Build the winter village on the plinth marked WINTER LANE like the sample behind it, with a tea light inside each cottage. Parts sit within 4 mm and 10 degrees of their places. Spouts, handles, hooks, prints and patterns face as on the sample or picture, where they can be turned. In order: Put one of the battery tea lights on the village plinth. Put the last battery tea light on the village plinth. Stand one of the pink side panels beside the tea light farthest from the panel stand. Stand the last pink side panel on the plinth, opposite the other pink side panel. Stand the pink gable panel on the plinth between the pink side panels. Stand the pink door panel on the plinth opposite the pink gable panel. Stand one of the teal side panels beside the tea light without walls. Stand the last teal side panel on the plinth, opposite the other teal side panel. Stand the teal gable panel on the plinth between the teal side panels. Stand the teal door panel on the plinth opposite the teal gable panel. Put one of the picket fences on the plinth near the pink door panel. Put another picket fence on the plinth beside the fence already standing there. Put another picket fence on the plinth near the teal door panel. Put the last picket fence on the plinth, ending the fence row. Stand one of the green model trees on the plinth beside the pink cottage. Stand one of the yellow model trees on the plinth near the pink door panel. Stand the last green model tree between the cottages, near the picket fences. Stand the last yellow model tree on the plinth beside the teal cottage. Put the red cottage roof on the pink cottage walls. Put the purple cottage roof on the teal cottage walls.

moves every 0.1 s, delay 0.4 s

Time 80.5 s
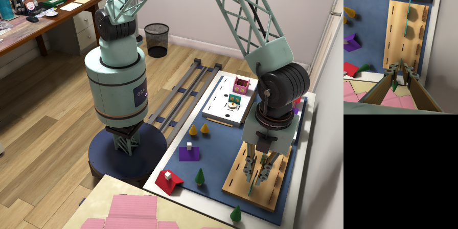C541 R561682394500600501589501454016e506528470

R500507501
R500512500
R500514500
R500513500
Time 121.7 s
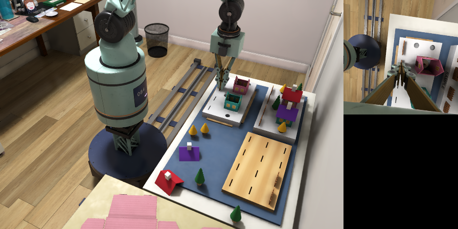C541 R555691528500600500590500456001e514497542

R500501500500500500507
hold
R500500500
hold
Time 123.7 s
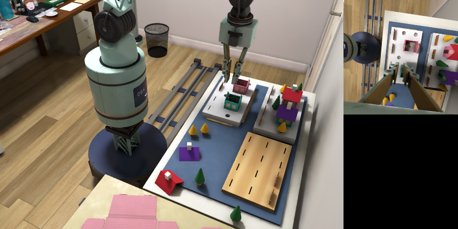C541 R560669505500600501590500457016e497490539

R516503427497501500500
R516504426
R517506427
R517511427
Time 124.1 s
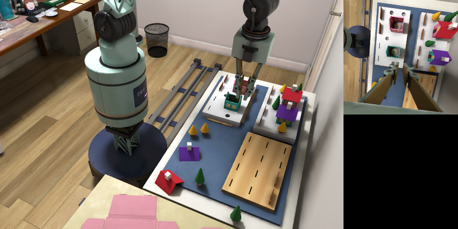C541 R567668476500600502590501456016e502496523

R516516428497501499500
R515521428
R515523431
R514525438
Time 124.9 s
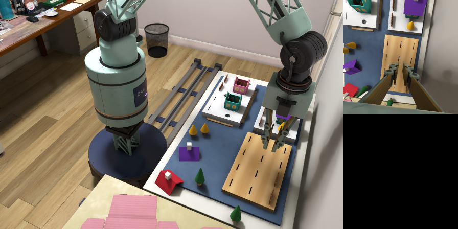C541 R581677418499600503589502455016e515521487

R501511493
hold
hold
hold
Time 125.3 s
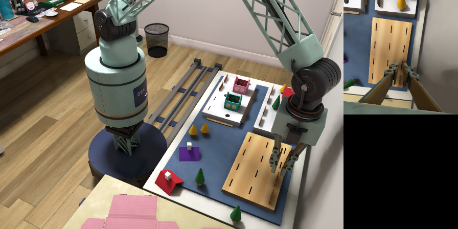C541 R584685404499600502589502454016e520534475

R501500500
hold
hold
R500504500
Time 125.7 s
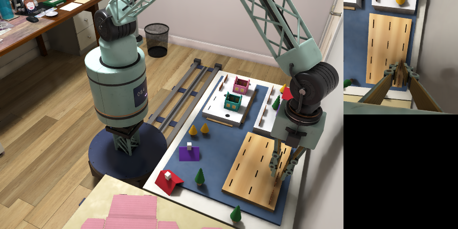C541 R584687403500600500589500454016e520535474

R500507500
R500512500
R500513500
R500512500
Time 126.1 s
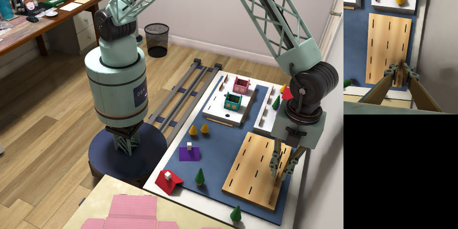C541 R585687403500600500589500454016e520535475

R500509500500500500484
R500505500
R500503500
hold
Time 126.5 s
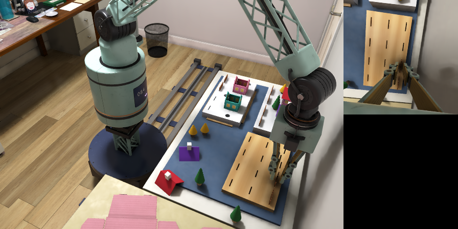C541 R585693403500600500589500454016e522537473

hold
hold
hold
R500494500
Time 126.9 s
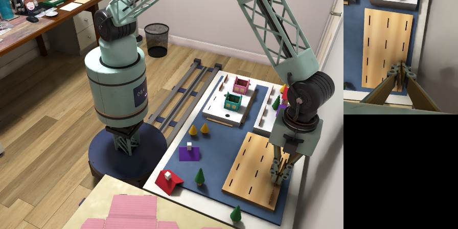C541 R585694403500600500589500454002e522538473

R500486501
R499474505
R497466510
R492458521
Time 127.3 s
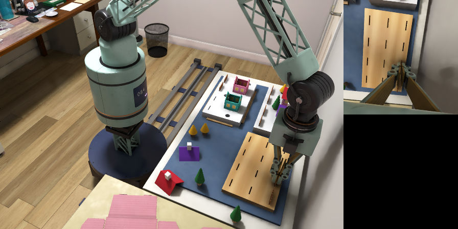C541 R585694403500600500589500454001e522538473

R488455532
R484455545
R481458555501499501500
R478466563
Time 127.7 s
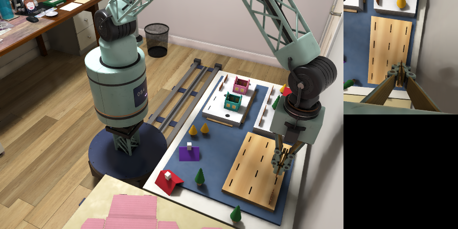C541 R584683406500600499589499454001e519532477

R477475567
R475486569
R475494569503499502500
R475499569
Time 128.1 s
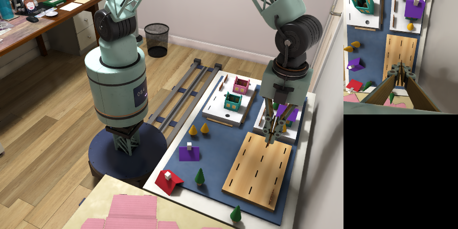C541 R577665425502600498589497455001e510514493

R476501569
R476503570
R475507570503499501500
R475517568
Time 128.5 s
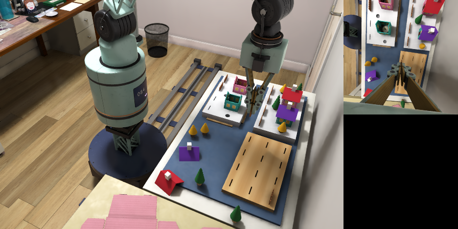C541 R565660456501600497589497455001e497496516

R477526565
R480536558
R482539550503499501500
R486540538
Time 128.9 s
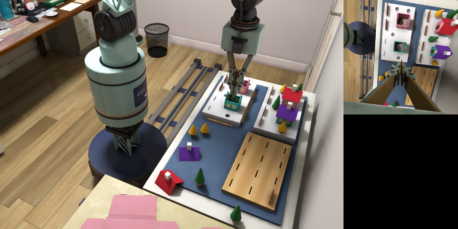C541 R556662481501600497590497456001e492490528

R490537527
R495529514
R498520505
R499510501
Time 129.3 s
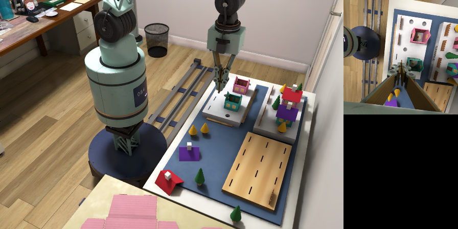C541 R548676504501600498590499457001e494489535

hold
hold
hold
R500502500
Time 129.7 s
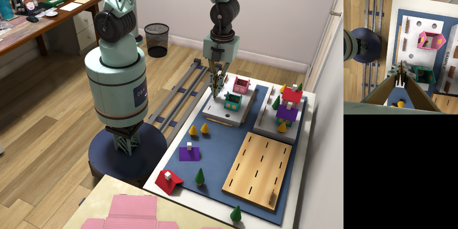C541 R546687509500600500590500457001e503494532

R500503500
R501504500
R500504501
R500505500
R500505500
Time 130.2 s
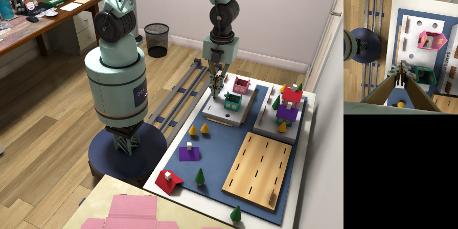C541 R546687509500600500590500457001e504494532

R501505500
R500506500
R500506500
R500505500
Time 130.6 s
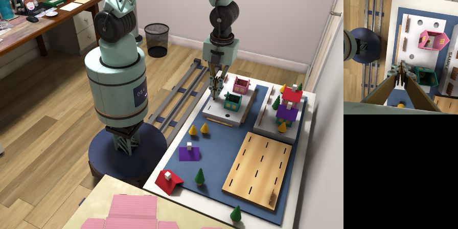C541 R546689509500600500590500457001e506495531

R500505500
R500507500
hold
hold
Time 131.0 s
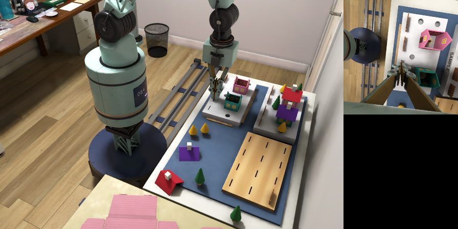C541 R546691509500600500590500457001e508497530

R500504500500500500510
R500501500500500500507
hold
R500500500
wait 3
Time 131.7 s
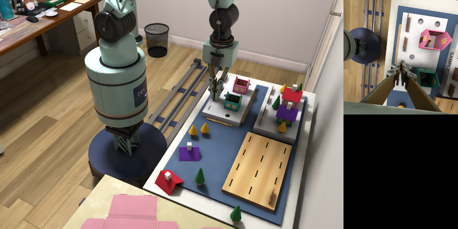C541 R546691509500600500590500457017e508497530

hold
R500494500
R500487500
R500477500
R501470499500500500503
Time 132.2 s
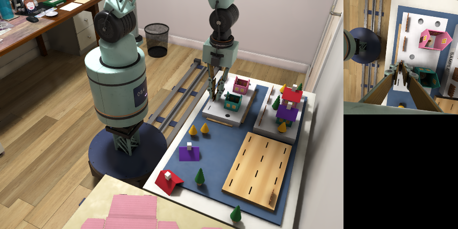C541 R546691509500600500590500457013e508497530

R501466494
R503466486
R507470473
R509476462
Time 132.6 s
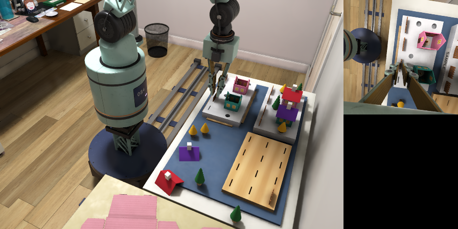C541 R546685509501600500590499457013e503494532

R512486449500501501500
R513494441
R515500434
R516501431
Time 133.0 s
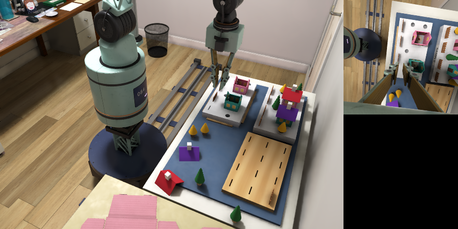C541 R548670499501600500590499457016e491488535

R516502429
R516502429
R516502429497501500500
R516502429
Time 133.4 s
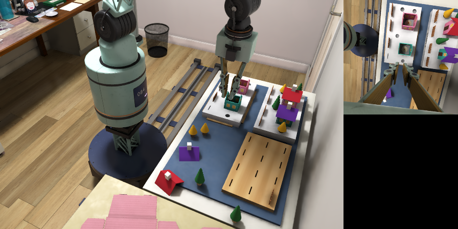C541 R554668478500600502590501456016e494492525

R516504430497501499500
R516508429
R516513429
R516517429
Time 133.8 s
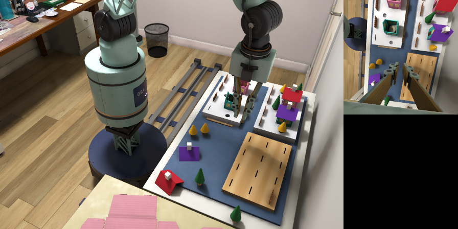C541 R561668449499600502590502456016e500500508

R516521431497501499500
R515524434
R513525442
R511525450
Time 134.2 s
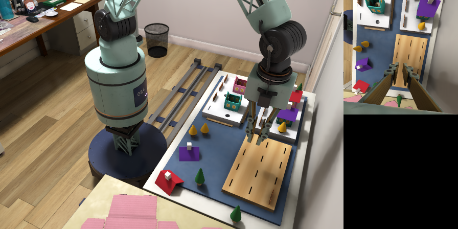C541 R568671421499600502589502455016e506512491

R508523463
R506520474
R503514486
R501510493
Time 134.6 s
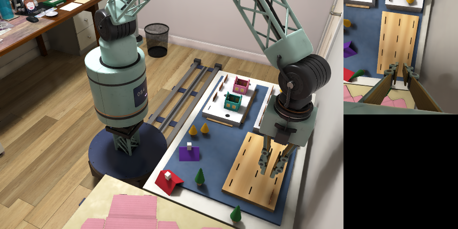C541 R574680396499600502589502455016e512530473

R500505499
hold
hold
hold
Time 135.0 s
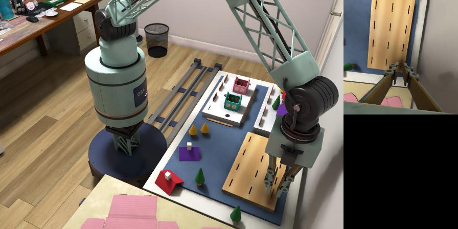C541 R576687386500600501589501455016e515540465

R500504500
R500507500
R500512500
R499513500
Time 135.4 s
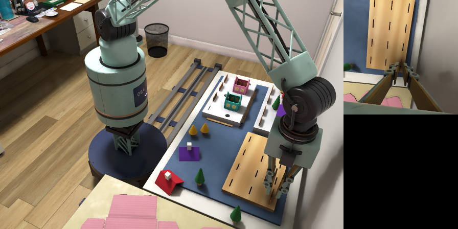C541 R576687386500600500589500454016e515540466

R499513499
R500509500500500500484
R500505500
R500502500
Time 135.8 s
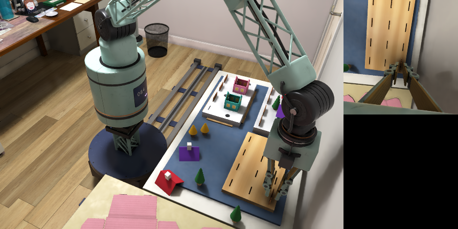C541 R576691386500600500589500454016e516541465

hold
hold
hold
hold
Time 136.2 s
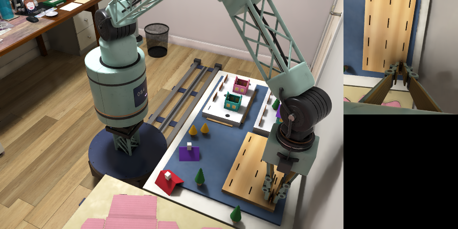C541 R576694386500600500589500455007e517543464

R500494500
R500487501
R499478505
R497474510
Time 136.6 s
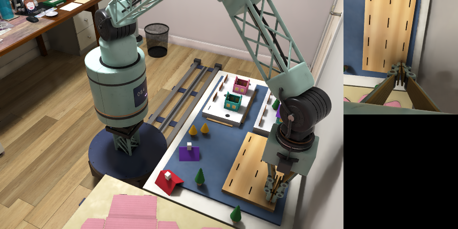C541 R576694386500600500589500454001e517543464

R493474521
R489477532
R484486546501500501500
R482493555
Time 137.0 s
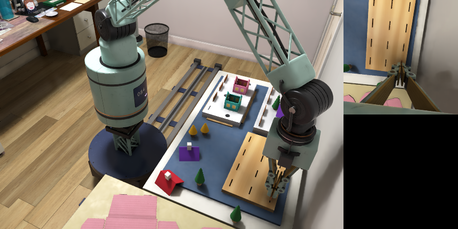C541 R576688387501600499589499454001e516540465

R479498563
R477499567502499501500
R476500570
R477500570
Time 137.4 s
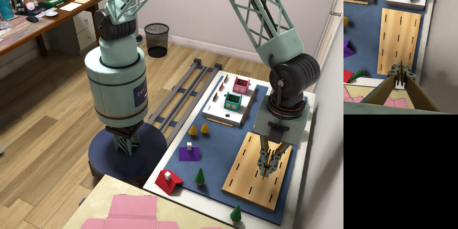C541 R570680402501600498589498454001e511527475

R477500569
R476500570503499502500
R476500569
R476500569
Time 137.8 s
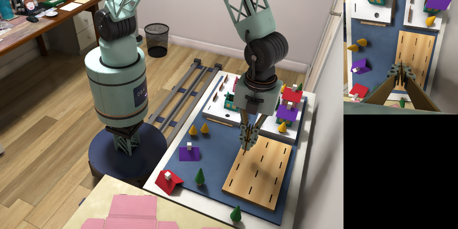C541 R559680433502600497589497455001e504509495

R477501569
R478502566
R480506559503499501500
R483510550
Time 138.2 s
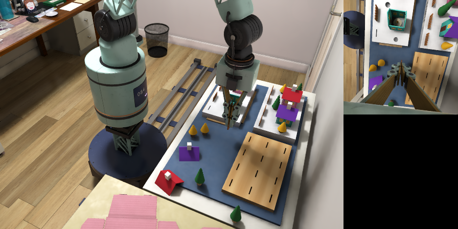C541 R549680462501600497590498456001e499499510

R488513538
R491513526
R495511514
R499509505
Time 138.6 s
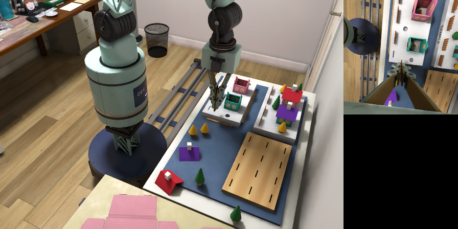C541 R541681484501600497590498457001e496494520

hold
hold
hold
R500502500
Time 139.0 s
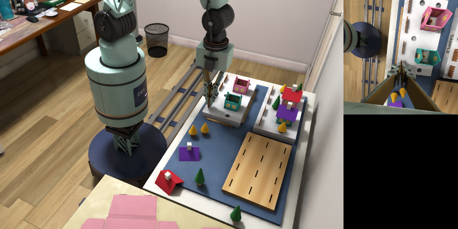C541 R538686494500600499590499457001e498494523

R500504500
R500504500
R500504500
R500504500
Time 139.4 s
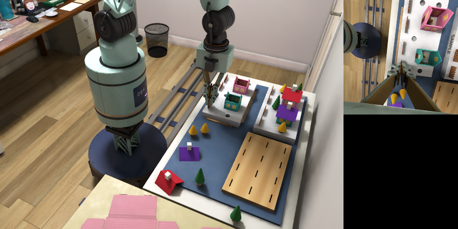C541 R538687493500600500590500457001e499495522

R500505500
R500505500
R500506500
R500506500
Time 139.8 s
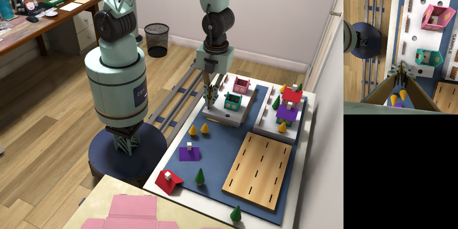C541 R538689494500600500590500457001e500496521

R500506500
R500505500
R500507500
hold
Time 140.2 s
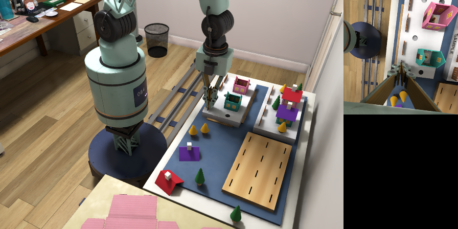C541 R538691494500600500590500457001e502497520

hold
R500504500500500501510
R500501500500500500507
hold
R499500500500500500500
hold
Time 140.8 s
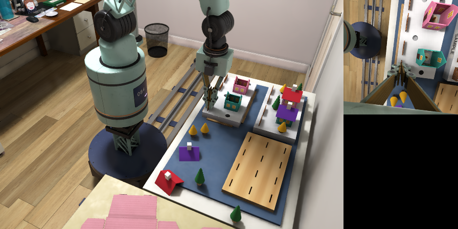C541 R538691494500600500590500457001e503497520

hold
hold
hold
R500494500
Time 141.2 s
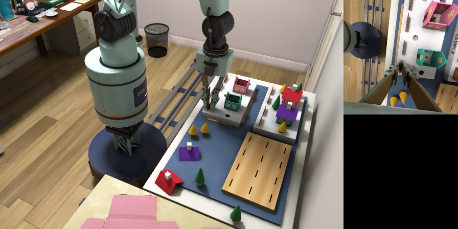C541 R538691494500600500590500457013e503497520

R500487499500500500532
R500479497
R499475492
R496472481
R494474469
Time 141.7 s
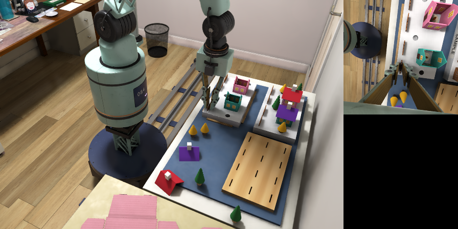C541 R538691493500600500590500457013e502497520

R492482457
R490490447
R488496438
R487499433
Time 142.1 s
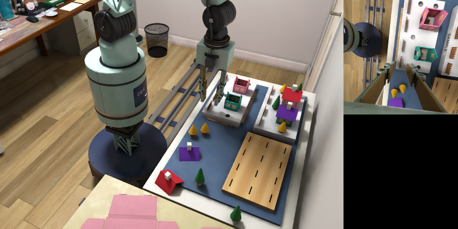C541 R537681490500600500590500457046e494492524

R487501431
R486501430
R486501430
R486501430
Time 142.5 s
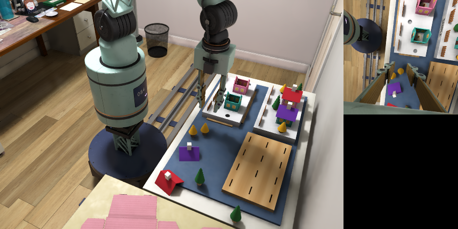C541 R534675469500600501590500457045e488493516

R487502432
R487502435
R488501442497500500500
R490501451
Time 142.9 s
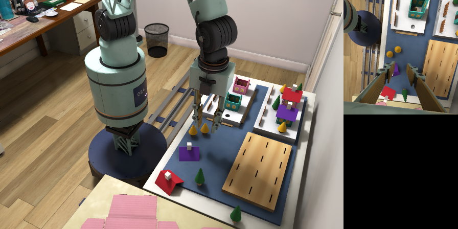C541 R528675441500600503590501457045e485499500

R493501463
R496502474
R498501486
R499501494
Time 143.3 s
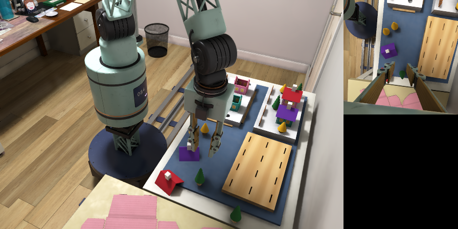C541 R524675415500600503590501457045e483506485

hold
R500500500
hold
hold
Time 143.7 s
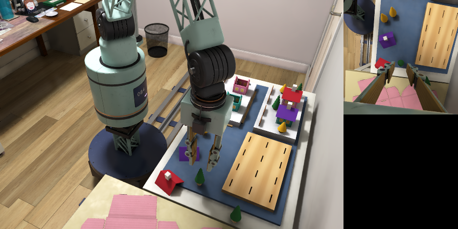C541 R522675403500600502590500457046e482510479

R500504500
R500509500
R500516500
R500521500
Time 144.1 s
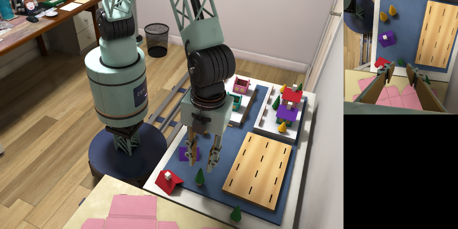C541 R522675403500600500590500457046e482510479

R500525500
R500527500
R500525500
R500524500
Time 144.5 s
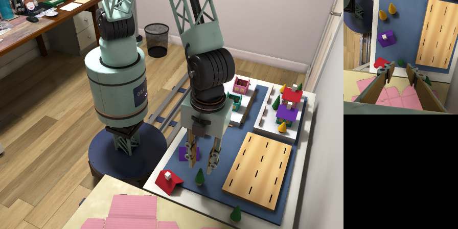C541 R521679403500600500590500457045e484512476

R500518500
R500512500500500500483
R500506500
hold
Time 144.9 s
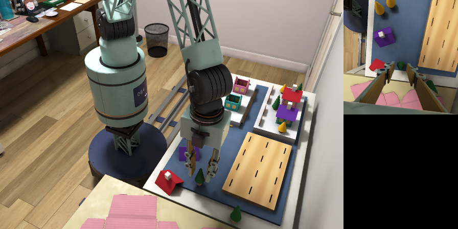C541 R522690403500600500590500457045e486517471

hold
R500500501
hold
R500500500
